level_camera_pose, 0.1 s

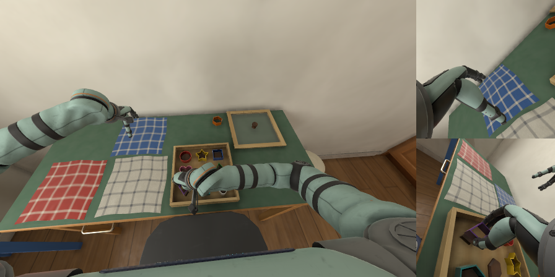R -90 555 177, 0 100 0, -87 0 50, 32, tips 13 16 105, 17 60 105, 3 60 106. L -291 425 373, 0 100 0, 9 0 -100, 81, tips 13 10 103, 18 -89 104, 3 -90 105. Base. Head -5 50. Camera 1422, 1 81 59, 100 -1 0
R477639294500600500413500550032t500500500i500500500m500500500 L427606343500600500509500400081t500500500i500500500m500500500 B500500500 E500500

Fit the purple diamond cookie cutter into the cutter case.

R477639294500600500413500549017t499513497i500493499m500495499
